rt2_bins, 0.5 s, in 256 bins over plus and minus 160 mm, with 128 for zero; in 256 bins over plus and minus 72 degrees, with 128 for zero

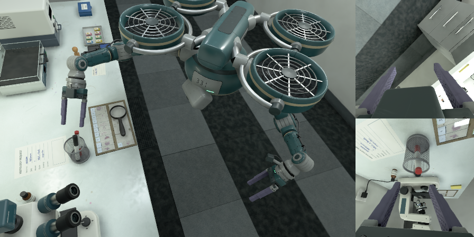R 502 -392 179, 68 27 -68, -37 93 -1, 60. L 339 347 36, 47 -43 -77, 88 21 43, 80. Camera 774 151 918, -55 -22 -81, -46 88 8

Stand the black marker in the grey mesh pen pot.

0 119 125 128 128 128 128 64 128 128 128 128 128 128 0
